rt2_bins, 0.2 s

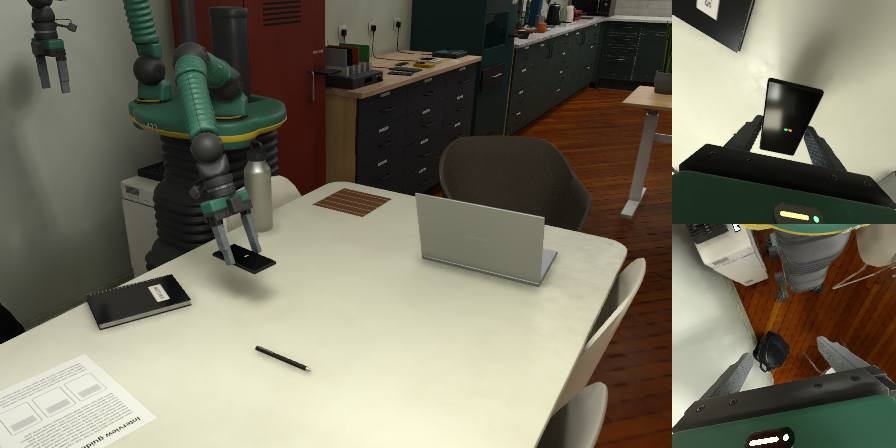R 402 -200 399, 0 0 -100, 0 100 0, 110. L 458 684 116, 1 39 -92, -100 2 0, 71. Base. Camera 1310 1653 739, -72 -58 -39, -63 78 0

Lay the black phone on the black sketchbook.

0 128 128 128 128 128 128 0 139 118 127 128 128 101 128 128 128 128
